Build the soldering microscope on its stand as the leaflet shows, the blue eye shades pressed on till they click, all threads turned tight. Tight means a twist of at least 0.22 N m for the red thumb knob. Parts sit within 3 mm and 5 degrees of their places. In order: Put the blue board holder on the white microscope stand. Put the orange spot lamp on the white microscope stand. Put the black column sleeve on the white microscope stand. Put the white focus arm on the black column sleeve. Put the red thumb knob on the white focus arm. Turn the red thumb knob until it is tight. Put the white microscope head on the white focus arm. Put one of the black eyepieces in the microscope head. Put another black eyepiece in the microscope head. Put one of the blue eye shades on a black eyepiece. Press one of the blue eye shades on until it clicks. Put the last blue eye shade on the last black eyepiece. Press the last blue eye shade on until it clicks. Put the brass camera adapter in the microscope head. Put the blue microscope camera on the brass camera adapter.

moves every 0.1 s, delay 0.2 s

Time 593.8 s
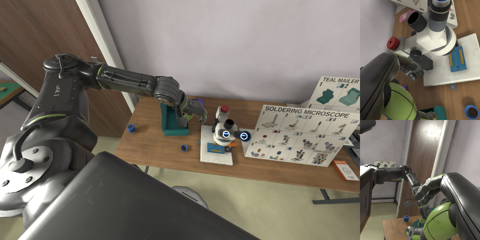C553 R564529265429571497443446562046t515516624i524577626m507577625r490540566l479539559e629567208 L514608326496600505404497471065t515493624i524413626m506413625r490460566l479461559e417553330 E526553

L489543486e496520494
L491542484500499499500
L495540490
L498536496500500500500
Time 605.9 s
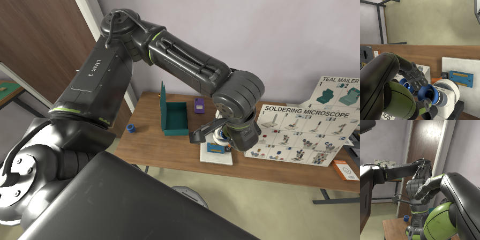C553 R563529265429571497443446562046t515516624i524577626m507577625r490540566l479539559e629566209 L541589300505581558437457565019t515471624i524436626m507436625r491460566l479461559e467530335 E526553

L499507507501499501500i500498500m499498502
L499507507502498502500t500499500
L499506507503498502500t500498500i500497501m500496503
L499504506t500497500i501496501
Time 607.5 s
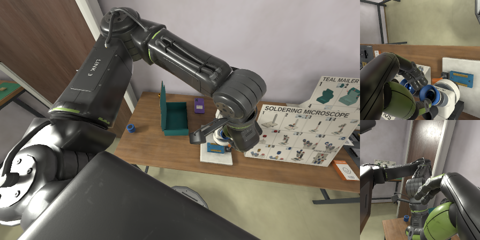C553 R563529265429571497443446562046t515516624i524577626m507577625r490540566l479539559e629566209 L541587299505581558437457565021t515471624i524435625m506435625r490460566l479461559e467528334 E526553

L498453491
L498449496
L497448502499498500500
L495448507498495500500e490478490
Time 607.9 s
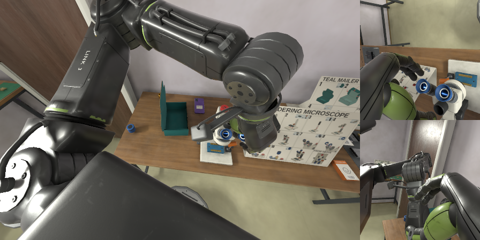C553 R563529265429571497443446562046t515516624i524577626m507577625r490540566l479539559e629566209 L541571294505581558437458565065t515493624i524413625m506413625r490460566l479461559e468519331 E526553

L490457516496490499500
L483471527494482498500
L478487536492477498500
L476501539490476498500
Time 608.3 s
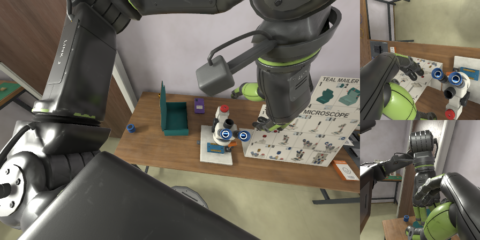C553 R563529265429571497443446562046t515516624i524577626m507577625r490540566l479539559e629567209 L539549297501583555431461561066t515494624i524413625m506413625r490460566l479461559e462511327 E526553

L475510540490475497500
L476514539491475497500e465516505
L476516538491476498500
L476515538491476497500
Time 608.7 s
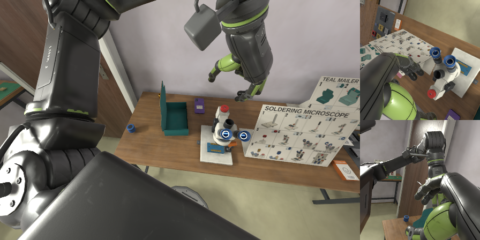C553 R563529265429571497443446562046t515516624i524577626m507577625r490540566l479539559e629567209 L528548313487591540412471537066t515494624i524413625m506413625r490460566l479461559e447516331 E526553

L476516538491476497500
L475517539490476498500
L475517540490475497500
L474517540491475497500e475514495
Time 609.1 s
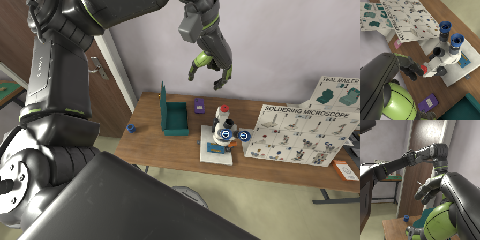C553 R564529265429571497443446562046t515516624i524577626m507577625r490540566l479539559e629567209 L518556330479596519403478505066t515494624i524413625m506413625r490460566l479461559e433524332 E526553

L474516539492476496500
L474516538493476495500
L474517538494476494500
L474517539495475493500
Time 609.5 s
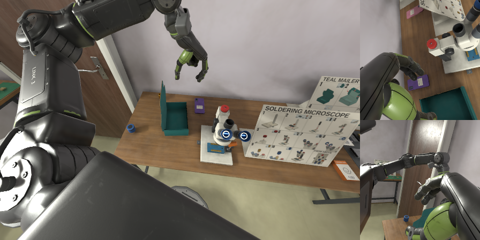C553 R564528265429571497443446562046t515516624i524577626m507577625r490540566l479539559e629566209 L507564347481598497406481471066t515494624i524413625m506413625r490460566l479461559e422532329 E526553

L473517539496475493500
L473517538498475492500
L473517537499476491500e482510490
L473517536500476490500e481509488
